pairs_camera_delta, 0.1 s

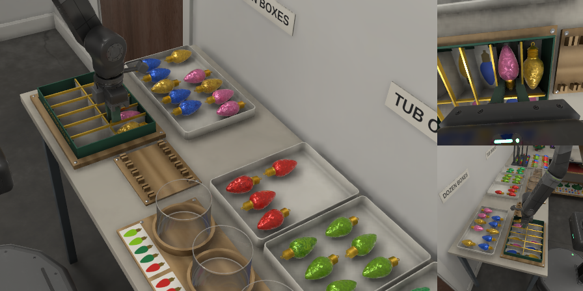R -275 -66 1476, -4 76 65, 53 57 -63, 22. Base. Camera 1722, 4 -75 -66

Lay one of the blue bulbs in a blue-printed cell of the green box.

position x=+0 y=-5 z=-4 rotation rx=+0.1 ry=+0.0 rz=+0.0 | base forward=+0 left=+0 turn_left=+0.0
